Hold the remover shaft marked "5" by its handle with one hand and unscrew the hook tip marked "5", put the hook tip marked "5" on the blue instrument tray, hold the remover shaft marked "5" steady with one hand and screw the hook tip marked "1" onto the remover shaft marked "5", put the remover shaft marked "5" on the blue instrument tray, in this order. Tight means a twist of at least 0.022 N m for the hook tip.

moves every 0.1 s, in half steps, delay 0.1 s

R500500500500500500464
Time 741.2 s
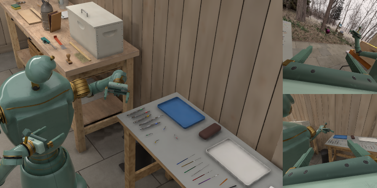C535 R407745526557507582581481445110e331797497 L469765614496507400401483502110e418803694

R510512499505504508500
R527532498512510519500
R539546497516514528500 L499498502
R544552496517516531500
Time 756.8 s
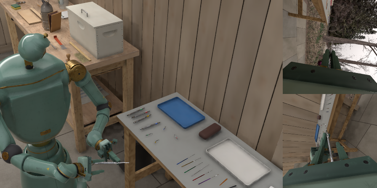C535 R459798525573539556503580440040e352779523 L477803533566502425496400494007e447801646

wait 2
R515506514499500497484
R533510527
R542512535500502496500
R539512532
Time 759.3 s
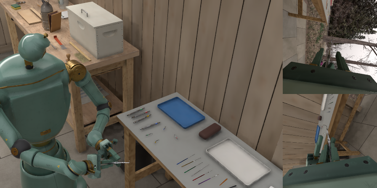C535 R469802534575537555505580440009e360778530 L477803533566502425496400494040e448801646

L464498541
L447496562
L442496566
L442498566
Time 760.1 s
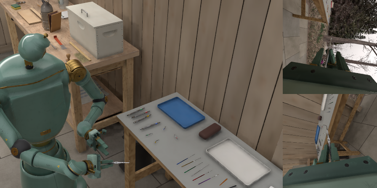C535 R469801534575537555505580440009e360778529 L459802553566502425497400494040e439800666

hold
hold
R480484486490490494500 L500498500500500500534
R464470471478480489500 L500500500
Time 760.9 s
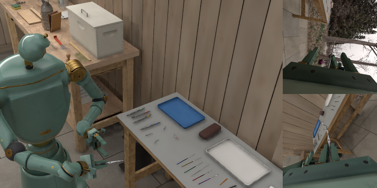C535 R460795526568542561524566429009e355773520 L459802554566502425497400494074e439800666

R455466466472474488500
R456466464475474487500
R456466464475472487500
R456466464473472486500 L497496498499500497500
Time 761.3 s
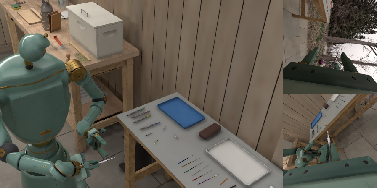C535 R451788519560548564543548423009e351766512 L459802554566502425497400494074e439800666

R455466466472474488500 L488482481500510488500
R456466464472474488500 L476468462502522478500
R456468464475474487500 L470460452500528472500
R456468464475474487500e484468479 L470458452501530470500
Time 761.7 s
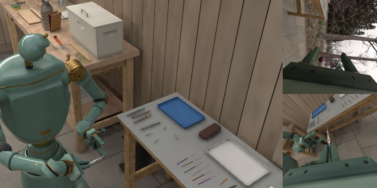C535 R442782511553556564561528426009e347759506 L455798548558496419485401495074e444799662

R456466464474474489500 L468454453501530470500
R456466464472476488500 L468452453501530470500
R457466463473474486500 L469454454501530470500
R457468463475474487500 L468456456500530472500
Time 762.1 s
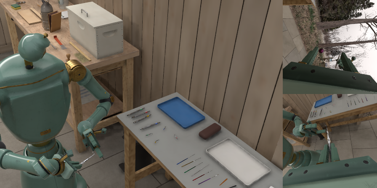C535 R433775503547564561575508435009e343752501 L449789538538487409464407499074e454795656

R459466464474474489500 L468454456500530472500
R458468465472476488500 L467454454501530470500e552466459
R457468463473476486500 L466458456501530470500e550464455
R459470464477476488500 L466460456501530470500e545462455
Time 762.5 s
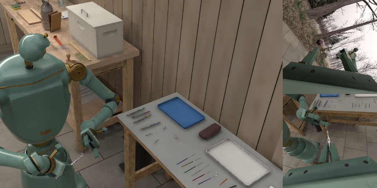C535 R424769495542571556586489450009e338744497 L443780528515482403446416508074e464789647

R475480480485484494500 L468462456501528470500
R491490495 L467464457501530470500
L466468456503530472500
L467470454501530470500
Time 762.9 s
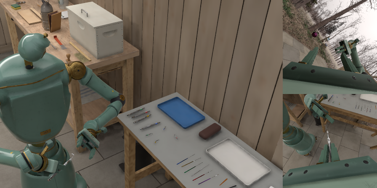C535 R420766491540574554590481460009e336741497 L436773519491482402433429519074e472781637

L467476454500530472500
L467480457501530470500
L467484457503528472500
L470488457502526473500
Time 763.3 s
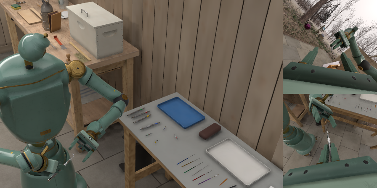C535 R420766491540574554590481460009e336741497 L429768509468487406425444534074e476775626

L480494472501518482500
hold
hold
R499498502
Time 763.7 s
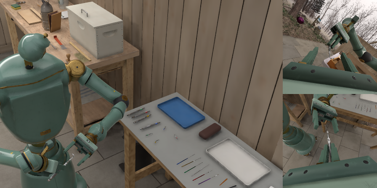C535 R420766491540574554590482460009e336741497 L426767504457492410423451541074e475773622

hold
hold
L499498502481496461500
L499498502463492422500
L500498500454490405500
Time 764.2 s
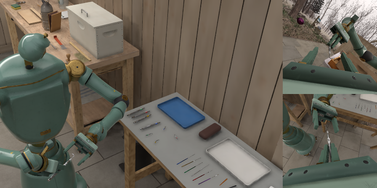C535 R420766491540574554590482460009e336741497 L426767504457492410415470543074e476772621

L500500500455490403500e513476494
L499500502455490403500e521460489
L497500501455492403500
L497498501453492402500e517456487
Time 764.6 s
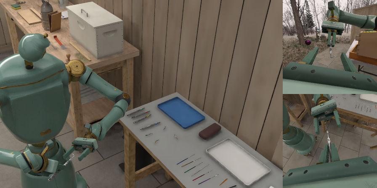C535 R420766491540574554590482460009e336741496 L426767504458492410418546534074e479766620

L499498502457492412500
L499498502473494444500
hold
L500498500499500497500
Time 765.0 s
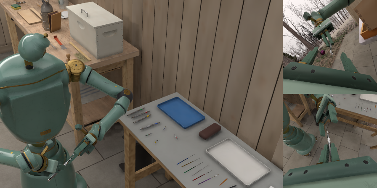C535 R420766491540574554590482460009e336741497 L426767504458492410452587514074e481761618

L499498502
hold
hold
hold
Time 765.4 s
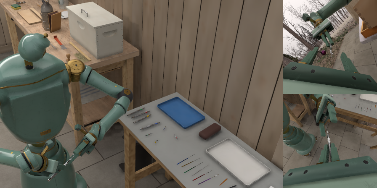C535 R420766491540574554590482460009e336741497 L426767504458492410452587515074e481761618

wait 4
L493502496500502500466
L489504491499502497500
L491504492499502497500
L497500498
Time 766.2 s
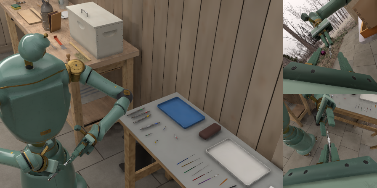C535 R420766491540574554590482460009e336741497 L425768503457492410453587515040e480761617

hold
hold
L500498500500500500460
hold
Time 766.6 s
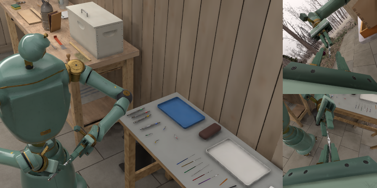C535 R420766491540574554590482460009e336741497 L425768503456492410453587515039e480762617

hold
hold
hold
hold
L499498502510502522500
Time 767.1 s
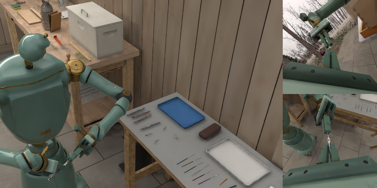C535 R420766491540574554590482460009e336741497 L425768503456492410453587515004e480761616

L499498502530506560500
L499498502543508588500e494518506
L499500502547510598500e494516506
L499500502547510598500
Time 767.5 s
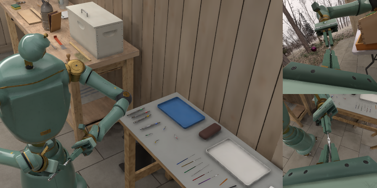C535 R420766491540574554590482460009e336741496 L425768503456492410418543536003e479765617

L499500502549510597500e495510504
L499498502548510599500e499504502
L499498502548510599500e500500500
L499500502548510599500
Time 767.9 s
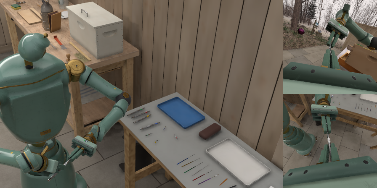C535 R420766491540574554590482460009e336741497 L425768503456492411417466544004e479766618

L499498502548510599500e500498500
L499498502547510598500
L499498502548510599500e504494498
L499498502548512599500e503494499
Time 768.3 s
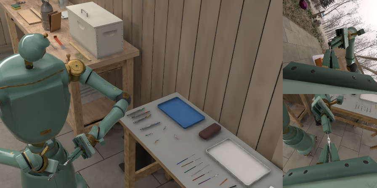C535 R420766491539574554590482460009e336741497 L425768503456491410467409525004e479766618

L499498502548512596500
L498498503548510596500
L498500503548510599500e499504502
L499498502548510599500
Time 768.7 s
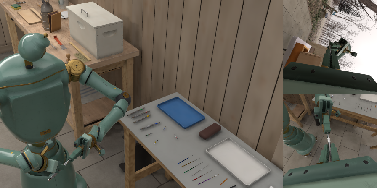C535 R420766491540574554590482460009e336741497 L425768503456491410537407491004e479766618

L499498502548510599500e500500500
L499496502548510599500
L499498502547510598500e499504502
L499498502547510598500e499504502
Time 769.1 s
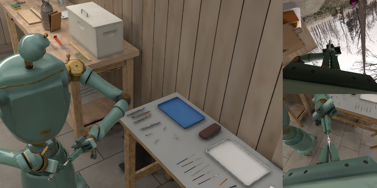C535 R420766491540574554590481459009e336741497 L425768503457491410585462463004e478767618

L499498502547510598500e498506503
L498498503548510599500
L498498503548510599500
L499498502547510598500
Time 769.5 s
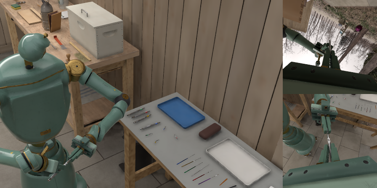C535 R420766491540574554590481460009e336741497 L425768503457492410581540458004e476771619

L499498502545510597500
L499496502547510598500
L499496502547510598500
L499498502547510598500
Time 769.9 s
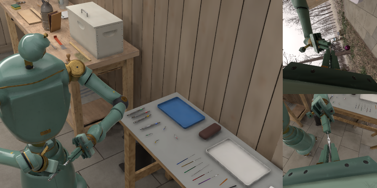C535 R420765491540574554590481459009e336741497 L425768503457492410528594478004e475774620

L499498502547510598500
L499498502547510598500
L499498502547510598500
L499498502548510599500
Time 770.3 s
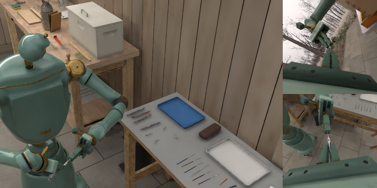C535 R420766491540574554590482460009e336741497 L425768503457492410459590512004e474774620

L499498502548510599500
L499498502538508576500
L499498502519504539500
hold
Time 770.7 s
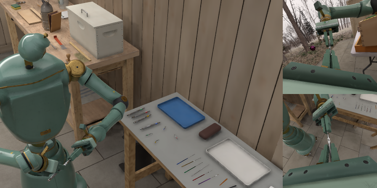C535 R420766491540574554590482460009e336741497 L425768503457492410421551534004e475774620

hold
hold
L499498502498502499536
hold
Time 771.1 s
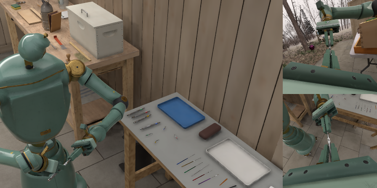C535 R420766491540574554590482460009e336741497 L425768503456492410421551534021e475774620

L501500503500500500500
hold
L499500502490498478500
L500498500470494438500
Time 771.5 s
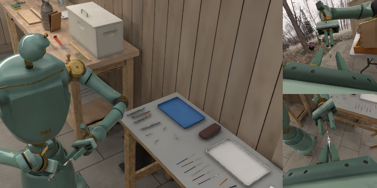C535 R420766491540574554590482460009e336741497 L425768503456492411424556532040e475774620

L500498500454490410500
L499500502448488399500
L499500502449490398500
L497498501449490398500
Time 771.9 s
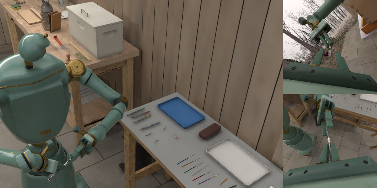C535 R420766491540574554590482460009e336741497 L425768503457492410480598500040e474774620

L500498500451490399500
L500498500451488399500
L499498502449488398500
L499500502449490398500
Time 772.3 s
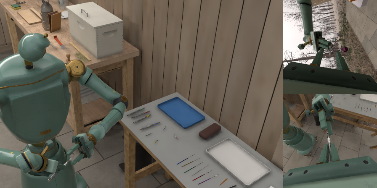C535 R420766491540574554590482460009e336741497 L425768503457491410552579468040e474775620

L499500502449490398500
L499498502451490399500
L499498502451490399500
L499498502450490400500
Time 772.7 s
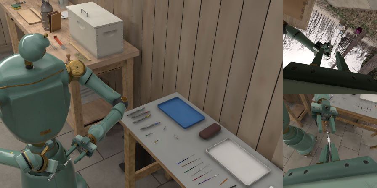C535 R420766491540574554590482460009e336741497 L425768503456491410589508456040e474775620

L500500500448490399500
L500500500448488399500
L499500502449488398500
L499498502451488399500
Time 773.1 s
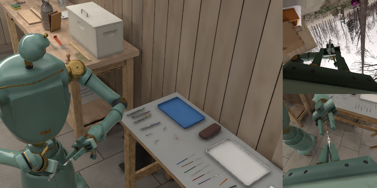C535 R420766491540574554590482460009e336741497 L425768503456491411568431474040e473776620

L499498502451490399500
L499500502449490398500
L499500502450490400500
L500498500448490399500
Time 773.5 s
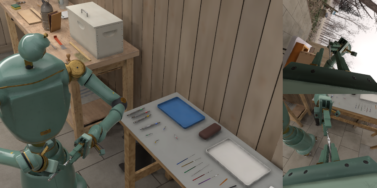C535 R420766491540574554590482460009e336741497 L425768503456491411502400509040e472778621

L500498500449490398500
L500500500449488398500
L499498502449488398500
L499500502449490398500e497504501
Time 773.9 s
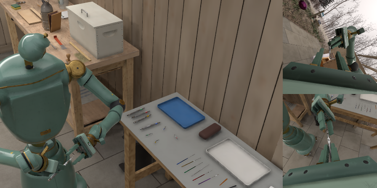C535 R420766491540574554590482460009e336741497 L425768503456492411434435538040e470780621

L499498502449490398500
L499500502448490399500e497504501
L499498502448490397500
L499498502449490398500
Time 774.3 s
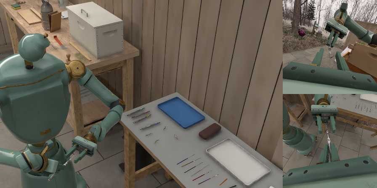C535 R420766491540574554590482460009e336741497 L425768503456492411411513543040e470781621

L499498502459492420500e505494499
L499498502480496460500e500500500
hold
hold
